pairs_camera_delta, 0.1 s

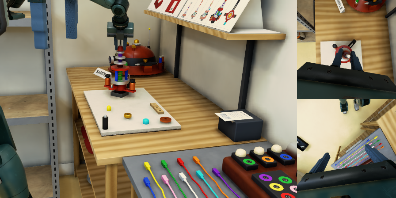R -163 -112 611, -4 95 32, 20 -31 93, 110. L -125 -231 1514, -6 66 75, 100 2 6, 25. Base. Camera 1273, 4 -95 -32

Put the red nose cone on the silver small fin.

R: position x=+0 y=+0 z=+0 | L: position x=+0 y=+0 z=+0 grip=+11 | base forward=+0 left=+0 turn_left=+0.0
